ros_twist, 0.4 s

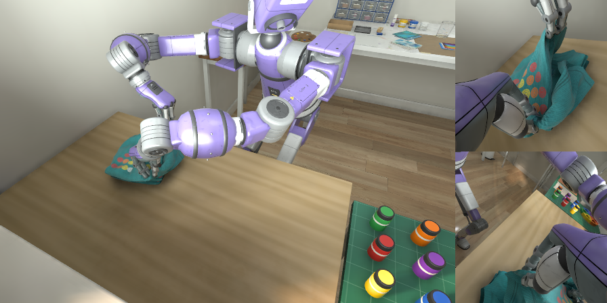R 477 -161 918, 2 -5 -100, -25 97 -5, 0, tips 14 33 124, 21 48 125, 5 49 127, -13 48 122. L 622 -74 855, 0 0 -100, 10 100 0, 0, tips 12 -37 125, 21 -51 126, 2 -50 125, -13 -47 121. Base. Camera 897 420 1404, -58 -45 -67, -61 79 -1

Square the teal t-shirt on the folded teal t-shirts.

right_twist: {linear: {x: 0.000, y: -0.003, z: 0.004}, angular: {x: 0.00, y: 0.00, z: 0.00}}
right_gripper: {position: 0.000}
right_thumb: {thumb_x: 0.000, thumb_y: 0.000, thumb_z: 0.000}
right_index: {index_x: 0.000, index_y: 0.000, index_z: 0.000}
right_middle: {middle_x: 0.000, middle_y: 0.000, middle_z: 0.000}
right_ring: {ring_x: 0.000, ring_y: 0.000, ring_z: 0.000}
left_twist: {linear: {x: 0.000, y: -0.002, z: 0.005}, angular: {x: 0.01, y: 0.06, z: 0.02}}
left_gripper: {position: 0.000}
left_thumb: {thumb_x: 0.000, thumb_y: 0.000, thumb_z: 0.000}
left_index: {index_x: 0.000, index_y: 0.000, index_z: 0.000}
left_middle: {middle_x: 0.000, middle_y: 0.000, middle_z: 0.000}
left_ring: {ring_x: 0.000, ring_y: 0.000, ring_z: 0.000}
cmd_vel: {linear: {x: 0.000, y: 0.000}, angular: {z: 0.000}}
